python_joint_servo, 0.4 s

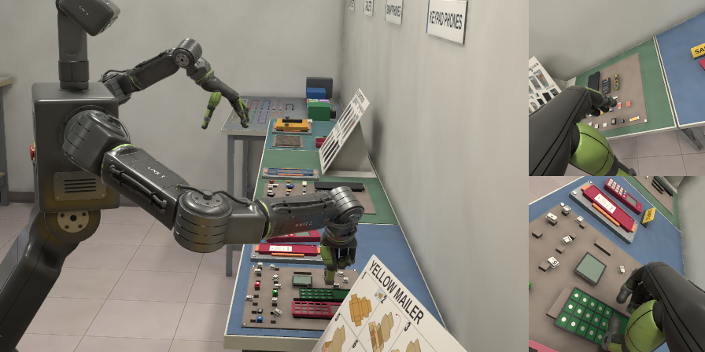R joints 57 60 -59 79 106 -67 -60, 507 -322 917, 0 1 -100, 37 93 1, 9, tips 17 30 107, 18 64 108, 6 43 74, -10 40 66, -21 39 60. L joints 86 71 -58 120 75 -89 45, 448 304 1145, 0 0 -100, -100 0 0, 96, tips 15 12 123, 21 -106 124, 4 -106 125, -13 -107 122, -28 -104 102. Torso joints 455. Base. Camera -83 -1639 1505, 31 92 -24, 95 -31 3
right.servo_j([0.994, 1.039, -1.033, 1.381, 1.843, -1.173, -1.046])
right.gripper.move(0.009)
right.move_thumb(0.017, 0.030, 0.107)
right.move_index(0.018, 0.064, 0.108)
right.move_middle(0.006, 0.043, 0.074)
right.move_ring(-0.010, 0.040, 0.066)
right.move_little(-0.021, 0.039, 0.060)
left.servo_j([1.493, 1.237, -1.014, 2.089, 1.312, -1.561, 0.788])
left.gripper.move(0.096)
left.move_thumb(0.015, 0.012, 0.123)
left.move_index(0.021, -0.106, 0.124)
left.move_middle(0.004, -0.106, 0.125)
left.move_ring(-0.013, -0.107, 0.122)
left.move_little(-0.028, -0.104, 0.102)
torso.move(0.455)
base.move(0.000, 0.000, 0.000)

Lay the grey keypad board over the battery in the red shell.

right.servo_j([0.960, 1.029, -1.030, 1.325, 1.846, -1.161, -1.104])
right.move_index(0.017, 0.064, 0.108)
